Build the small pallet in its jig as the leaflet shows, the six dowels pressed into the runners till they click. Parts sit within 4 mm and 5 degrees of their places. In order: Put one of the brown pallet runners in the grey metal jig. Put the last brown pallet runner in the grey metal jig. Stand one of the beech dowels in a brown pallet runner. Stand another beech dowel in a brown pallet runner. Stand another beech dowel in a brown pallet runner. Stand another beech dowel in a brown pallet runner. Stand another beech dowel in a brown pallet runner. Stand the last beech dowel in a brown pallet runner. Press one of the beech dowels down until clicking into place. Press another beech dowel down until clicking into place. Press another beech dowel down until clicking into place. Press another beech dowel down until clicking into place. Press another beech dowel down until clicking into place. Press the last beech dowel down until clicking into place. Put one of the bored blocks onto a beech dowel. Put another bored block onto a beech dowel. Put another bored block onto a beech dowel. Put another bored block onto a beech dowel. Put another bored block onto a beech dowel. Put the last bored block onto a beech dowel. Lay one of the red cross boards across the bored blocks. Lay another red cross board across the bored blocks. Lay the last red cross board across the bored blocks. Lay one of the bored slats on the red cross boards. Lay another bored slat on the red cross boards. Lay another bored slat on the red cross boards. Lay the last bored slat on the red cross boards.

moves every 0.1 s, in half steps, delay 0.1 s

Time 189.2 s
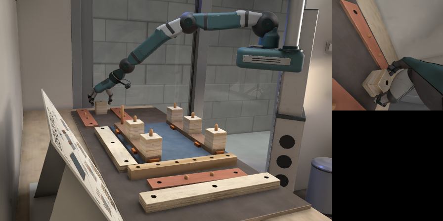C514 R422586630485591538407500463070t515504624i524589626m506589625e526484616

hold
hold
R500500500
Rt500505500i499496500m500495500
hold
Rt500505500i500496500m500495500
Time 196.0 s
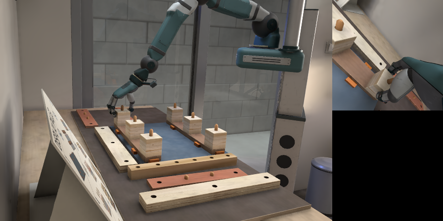C514 R458581562496599511409501460050t515513624i524578625m507578625e532455584

Rt501504500i500498500m500498500
Rt500499500i500501500m500501500
Rt500497500i500503500m500503500
Rt500495500i500505500m500505500
Rt500494500i500508500m500508500
Rt500496500i500506500m500506500
Rt500499500i500503500m500503500
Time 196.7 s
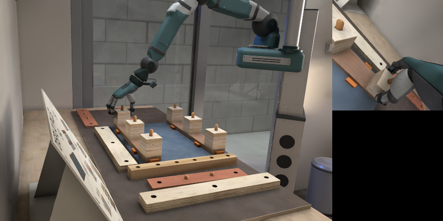C514 R458581562496599511409501460064t515507624i524586625m507586625e532455584

R501496502
R501478502
R500458500
R500438500
R500432500
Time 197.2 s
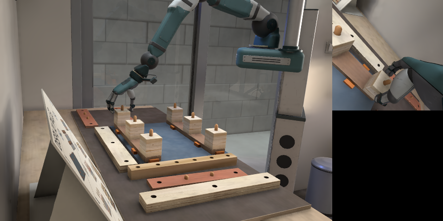C514 R458576562496599511409500460065t515506624i524587625m507587625e534452585

R499438503
R501454502
R500476500
R500492500
hold
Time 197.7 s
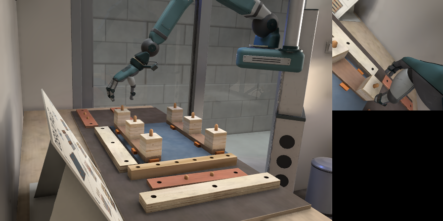C514 R458564562496599511409500460065t515506624i524587625m507587625e538442586

hold
R500500500
Rt500498500i499503500m499495499
Rt501492501i497509501m498478490
Rt500486500i494511500m499464472
Rt501485498i494514498m500465460
Rt500490498i495510498m504481463
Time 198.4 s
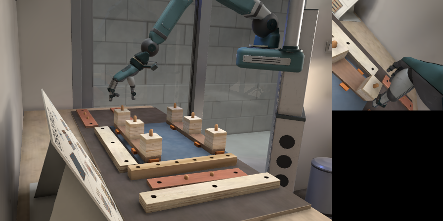C514 R458564562496599511409501460066t515495625i519598626m503555605e538442586

Rm501494482
Rm500499491
Rm500500496
R502500496t500505501i499493501
R514498480501494502500t500511501i499487501
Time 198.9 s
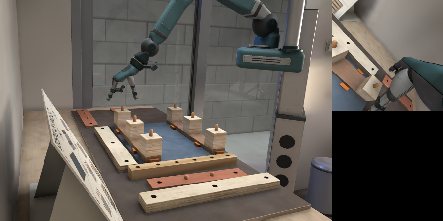C514 R458564562496599511409501460070t515488623i515604624m506544575e538442586

R527498460502488503500t500515501i500489500
R543498436505480504500t500513500i500493499
R554498420506472506500t500502500i500502499
R561498408506468506500t500508500i500494500m500500498
R563498407506468506500t500504500i500497500m500500499
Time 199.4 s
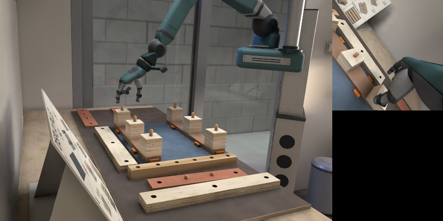C514 R468564548490599513417499445049t515503624i515591625m506544575e541439580

R563498407506468506500t500509500i500492500m500499498
R563498407506468506500t500499500i500501500m500500501
R565498406504468507500t500497500m500500501
R565498404505468509500
R565500404505468509500
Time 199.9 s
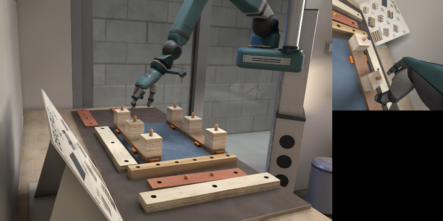C514 R483563525480597514436498424043t515507625i515587625m506544574e548437568

R564500405504468507500
R565502406504468507500
R566502408504468510500
R566508408504470510500
R565516406502470508500
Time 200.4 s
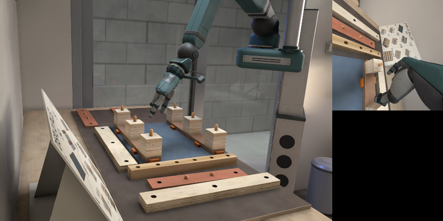C514 R498563501468594511460498408044t515506624i515587625m506544574e556438556

R562526410502470508500
R562536413502472508500
R561540416501472509500
R561542416501472509500
R561542416501474509500
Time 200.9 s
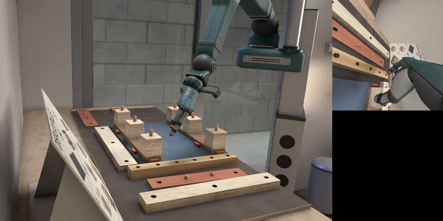C514 R513571478459591505485499401044t515506624i515587625m506544574e563447544

R561544416501474509500
R560544418501474509500
R556542423501476509500
R547536436500482507500
R536528452499486506500
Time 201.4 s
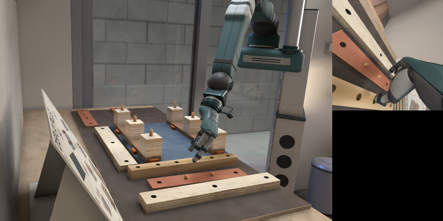C514 R527582458452588497507500400044t515506624i515587625m506544574e570461533

R521516473
hold
hold
hold
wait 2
R502500499
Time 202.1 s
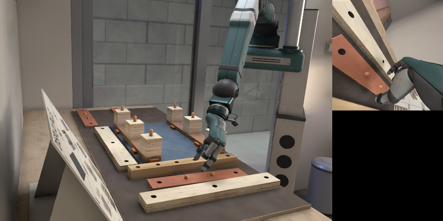C514 R530585452451587494511500401044t515506624i515587625m506544574e573467531

hold
hold
hold
R499518503
R499538503501498502500
R499546503
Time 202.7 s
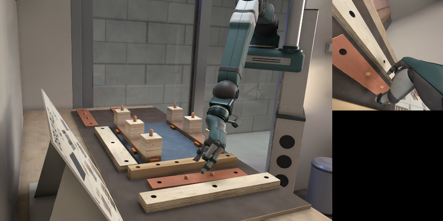C514 R530588453451587494512500401044t515506624i515587625m506544574e573468530

R498540501500500500500
R500530500
R503524501
R502512499
hold
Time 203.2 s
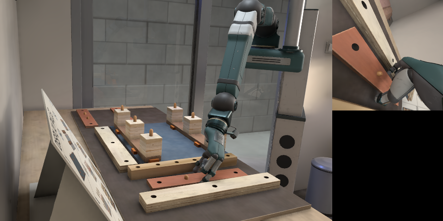C514 R530597453450587494512500401044t515506624i515587625m506544574e572477530

R500500500
hold
Rt500504500i500495500
hold
Rt500504500
Rt500504500i500501500
hold
Rt500504500
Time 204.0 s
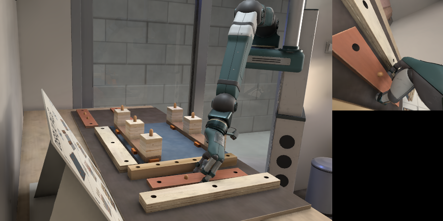C514 R530597453450587494512500401038t514511624i515585625m506544574e572477530

hold
Rt501503500
Rt501503500
Rt501503500
Rt501502500i501497500
Rt501506500i501492500m500500498
Rt501511498i501487499m500500497
Rt501512498i501487499m500500497
R501496502t501513498i501486499m500500497
R501478502t501513499m500500497
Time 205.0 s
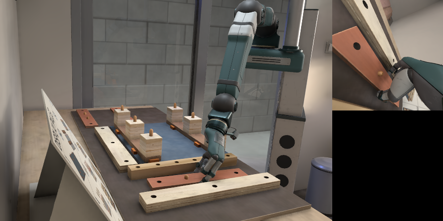C514 R530597453450587494512500401032t515516624i515583625m506544571e572477530

R500454500m500500497
R499432503m500500497
R499420510499498503500
R500414531500496507500m500500497
R501414551497496511500
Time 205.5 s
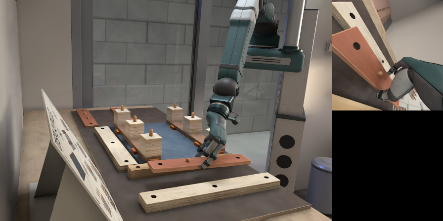C514 R530582454449586493513500401032t515516625i515582625m506544567e573465531

R500416566497494514500t500513498m500500497
R499420571498494515500
R498424569499494514500
R499430564499494514500m500501499
R501444551500496512500
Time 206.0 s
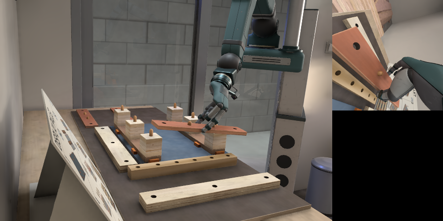C514 R531561470439579489518500402032t515516625i515582625m506544563e574442539

R499460536501498509500
R496480521
R495492508499500503500
hold
R498500501
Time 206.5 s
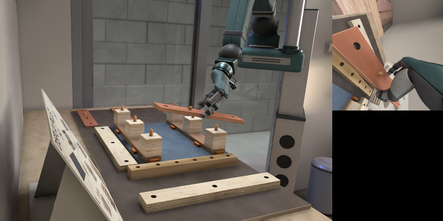C514 R531554476435575487520500402033t515516625i515582625m506545563e576433545

hold
hold
R499500503 B500500498
B500500491
B500500479
